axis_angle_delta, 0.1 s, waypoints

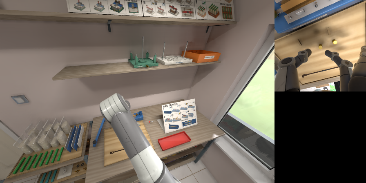R 627 62 88, 0 0 -100, -40 -92 0, 43, tips 0 -41 176, 30 124 157, 0 25 178, -30 125 156. Base. Camera 26 131 886, 81 -25 -53, -29 -96 0

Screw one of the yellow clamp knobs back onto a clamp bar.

position: -0.2 0.1 -2.2; rotation: 0.12 -0.26 -0.96 1.0; gripper: 2.7; thumb: 0.0 1.5 0.0; index: 0.0 -0.1 0.1; middle: 0.0 -0.2 0.0; ring: 0.0 0.0 0.0
base: 0.0 0.0 0.0
